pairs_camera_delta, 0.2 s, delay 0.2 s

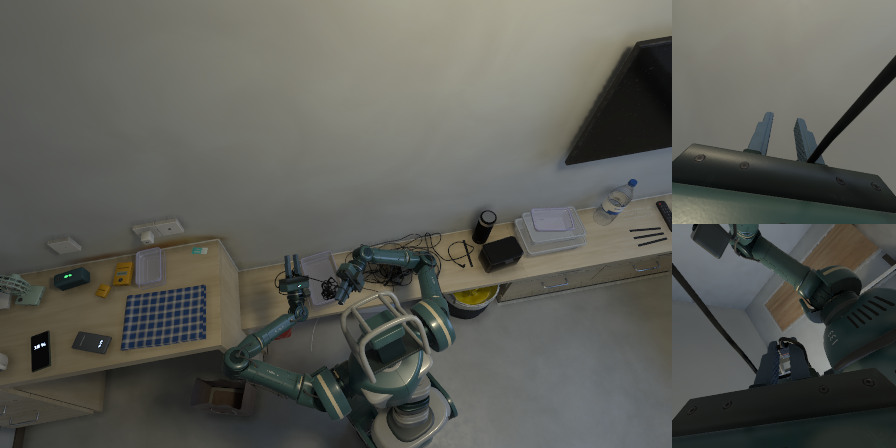R 14 262 1551, -41 71 -58, 49 70 52, 14. L -168 128 1682, -13 -99 5, 68 -5 73, 30. Base. Camera 1998, -7 -50 -86

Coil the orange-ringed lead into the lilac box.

R: position x=+0 y=-7 z=-7 rotation rx=-1.7 ry=-1.3 rz=+1.7 grip=-14 | L: position x=-2 y=+0 z=+1 rotation rx=+0.1 ry=-0.3 rz=-0.1 grip=-11 | base forward=+0 left=+0 turn_left=+0.0
